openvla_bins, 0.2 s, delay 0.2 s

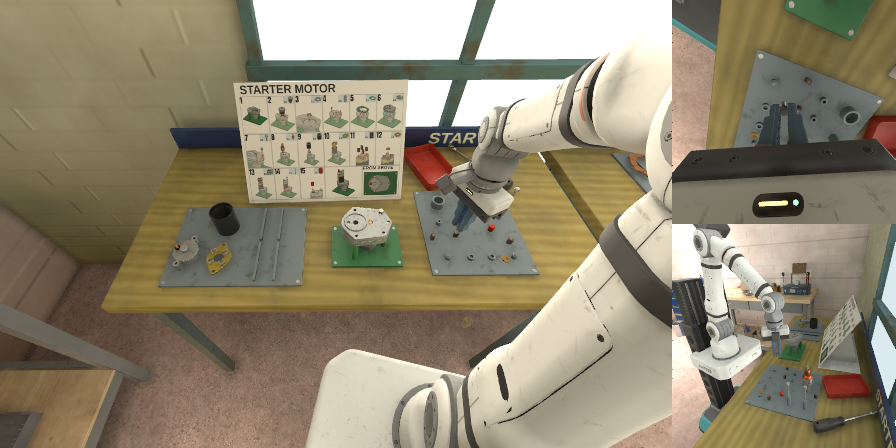R 265 -2 630, 1 61 79, -43 -71 55, 9. Camera 605, 0 -61 -79

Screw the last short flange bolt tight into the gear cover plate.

105 125 121 128 110 105 1
